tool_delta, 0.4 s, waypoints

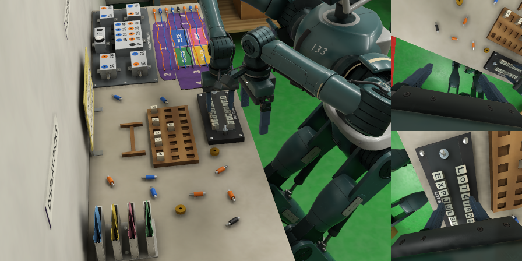R 57 1033 1418, 0 100 1, -99 0 -13, 57. L 131 844 1117, 0 100 0, -31 0 95, 110. Base. Camera 1083, -1 62 78, 100 2 0

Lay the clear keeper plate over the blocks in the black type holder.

R500500501500500500513 L506499503500500495460 B499500500
